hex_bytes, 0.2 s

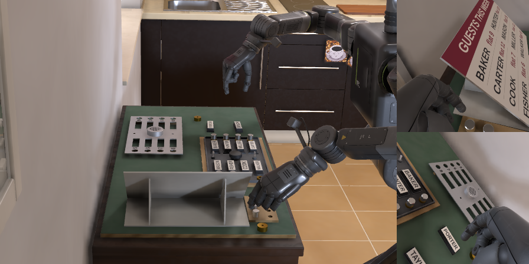R 140 659 2062, -1 100 0, -89 -1 -46, 35, tips 15 12 125, 15 81 126, 6 44 74, -10 40 66, -21 39 59. L 172 744 1433, -29 88 38, 80 0 60, 24, tips 15 -20 125, 15 -74 126, 6 -44 74, -10 -40 66, -21 -39 60. Base. Camera 804, 1 37 93, 100 -3 0

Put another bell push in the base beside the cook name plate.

7FD805802800800800A368008008008008008008008008008008008008008008008077CD83B83B82C79CC05800800800800800800800800800800800800800800800800800800
